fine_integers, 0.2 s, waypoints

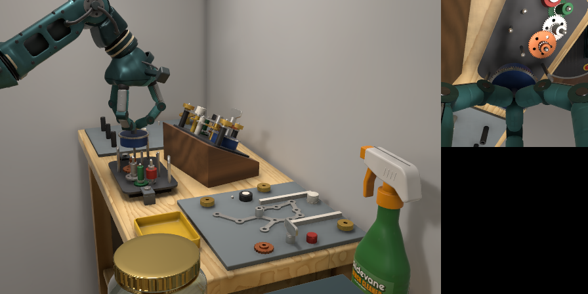R 352 -138 96, 0 0 -100, -75 66 0, 6, tips 0 -11 136, 9 5 136, -11 6 137. Base. Camera -384 -744 379, 83 46 -32, 49 -87 1
35174,-13803,9590,12923,-28595,-27,613,0,-1129,13645,901,520,13630,-1074,620,13696,0,0,0

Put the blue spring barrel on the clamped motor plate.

35227,-13839,9093,12928,-28605,-10,0,0,-533,13222,198,18,13043,-74,20,12813,-8,0,1
